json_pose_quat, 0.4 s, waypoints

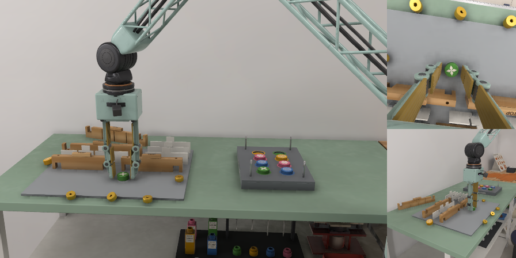R 861 181 40, 0 0 -100, 80 60 0, 51. Base. Camera -81 958 530, 62 -73 -29, -76 -65 0
{"arm": {"position": [0.861, 0.181, 0.040], "rotation": [0.000, -0.449, -0.893, 0.001], "gripper": 0.051}, "base": [0.000, 0.000, 0.000]}

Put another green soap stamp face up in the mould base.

{"arm": {"position": [0.861, 0.181, 0.042], "gripper": 0.024}}
